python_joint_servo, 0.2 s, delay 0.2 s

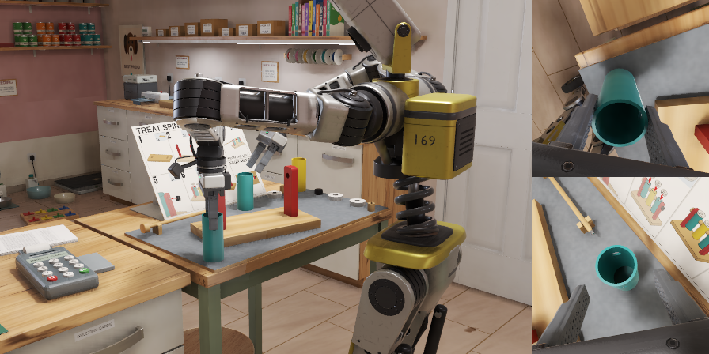R joints 108 44 -128 91 -61 33 -25, 550 -164 1000, 33 47 -82, 81 -58 -1, 70. L joints 109 58 -123 119 90 -70 105, 378 247 966, 1 0 -100, 73 -68 1, 49. Torso joints 474. Base. Camera -492 1272 1390, 56 -80 -23, -82 -57 -1
right.servo_j([1.889, 0.767, -2.228, 1.596, -1.057, 0.568, -0.438])
right.gripper.move(0.070)
left.servo_j([1.895, 1.017, -2.152, 2.079, 1.567, -1.222, 1.839])
left.gripper.move(0.049)
torso.move(0.474)
base.move(0.000, 0.000, 0.000)

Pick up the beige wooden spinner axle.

left.servo_j([1.947, 1.027, -2.077, 2.089, 1.467, -1.181, 1.555])
left.gripper.move(0.044)
